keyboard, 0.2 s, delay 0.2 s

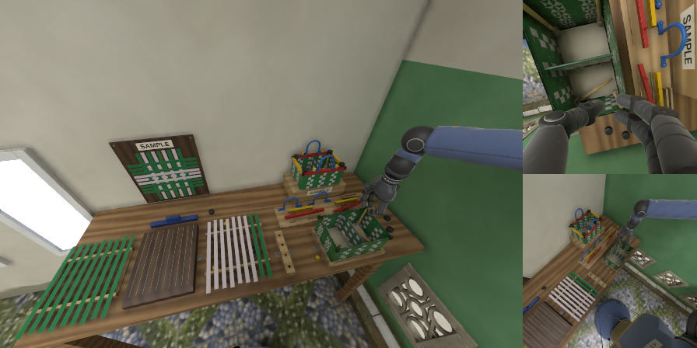R 490 632 507, -2 100 5, 6 -5 100, 18, tips 0 -21 177, 15 20 178, -15 19 178. Base. Camera 825, 0 65 76, 100 1 0

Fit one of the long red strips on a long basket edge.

> a16 f20 w34 q6
